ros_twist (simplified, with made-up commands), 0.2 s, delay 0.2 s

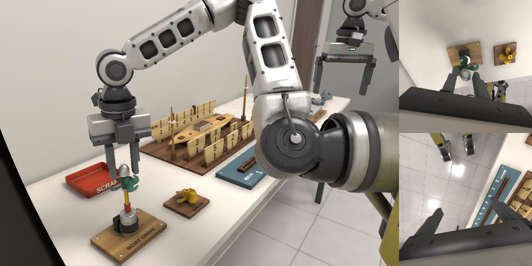R 403 17 1094, 0 0 -100, 0 100 0, 110. L 128 523 973, 0 0 -100, 55 -83 0, 34. Base. Camera -372 328 1265, 92 7 -38, 9 -100 1

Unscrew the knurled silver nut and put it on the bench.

right_twist: {linear: {x: 0.000, y: 0.000, z: 0.000}, angular: {x: 0.00, y: 0.00, z: 0.00}}
right_gripper: {position: 0.110}
left_twist: {linear: {x: 0.001, y: 0.001, z: 0.002}, angular: {x: 0.01, y: 0.00, z: -1.22}}
left_gripper: {position: 0.034}
cmd_vel: {linear: {x: 0.000, y: 0.000}, angular: {z: 0.00}}
